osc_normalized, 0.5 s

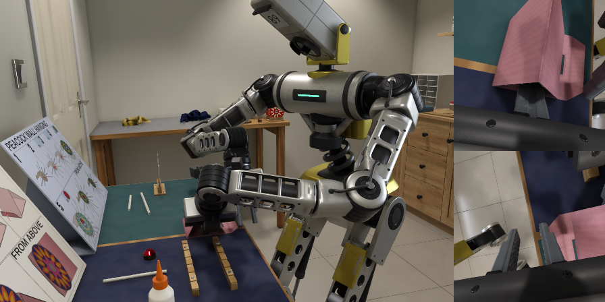R 360 26 21, 13 39 -91, 91 -41 -5, 29. L 460 -6 17, -26 -60 -75, -91 41 -1, 0. Base. Camera 898 688 399, -57 -79 -23, -80 60 -4

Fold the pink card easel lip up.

[0.029, -0.017, 0.058, 0.000, 0.000, 0.000, 0.45, 0.000, 0.000, 0.000, 0.000, 0.000, 0.000, 1.00, 0.000, 0.000, 0.000]
